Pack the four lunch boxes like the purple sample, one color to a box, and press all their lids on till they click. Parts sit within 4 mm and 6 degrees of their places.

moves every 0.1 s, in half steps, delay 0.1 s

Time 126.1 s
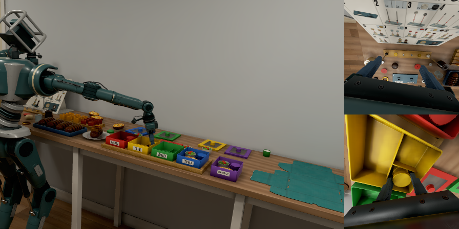C513 R481635639521598504480500598047e400564616 L228579818500600500582500443102e185549761

hold
R500502500500500500510
R500502500500500500505
hold
hold
R500498500
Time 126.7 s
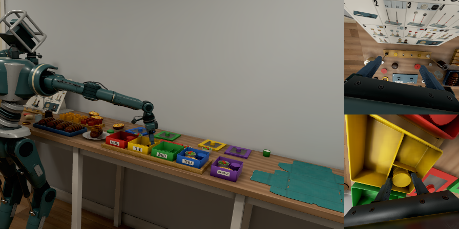C513 R481636639521598504480500598052e400564616 L228579818500600500582500443102e185549761

R500478500
R497456503500502500500
R483452526499518504500
R468460555499536511500
R456478584500550515500
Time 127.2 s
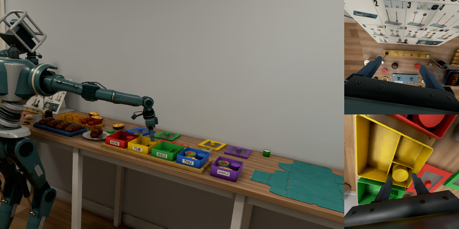C513 R480628641520598503486500599052e399564614 L228579818500600500582500443102e185549761

R446496599501560516500
R441510605503564516500
R442516602504564515500
R451520589506556513500
R459520574505546511500
